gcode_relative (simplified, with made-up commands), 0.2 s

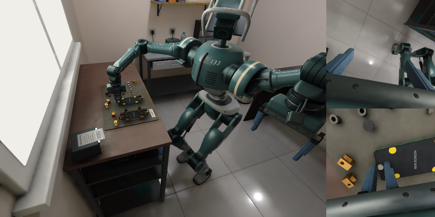R 509 -330 33, 0 0 -100, -97 24 0, 17. L 305 464 318, 0 0 -100, 0 -100 0, 110. Base. Camera 736 529 649, -44 -64 -62, -84 54 4

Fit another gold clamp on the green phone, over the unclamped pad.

T1 G91 G1 X6.5 Y0.2 Z8.9 A0.0 B0.0 C1.2 S25.7
